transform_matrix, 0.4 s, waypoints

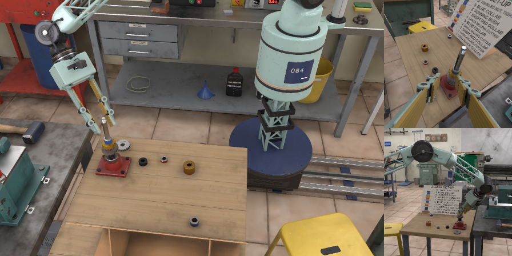R 463 -869 162, 55 37 -75, 58 -82 1, 46. Base. Camera 1430 -723 994, -73 13 -68, 17 99 0
matrix: 0.607 0.576 0.548 0.463 0.437 -0.818 0.375 -0.869 0.664 0.012 -0.748 0.162; gripper: 0.046
base: 0.000 0.000 0.000

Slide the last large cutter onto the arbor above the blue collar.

matrix: 0.634 0.551 0.542 0.419 0.423 -0.834 0.354 -0.834 0.647 0.005 -0.762 0.104; gripper: 0.078
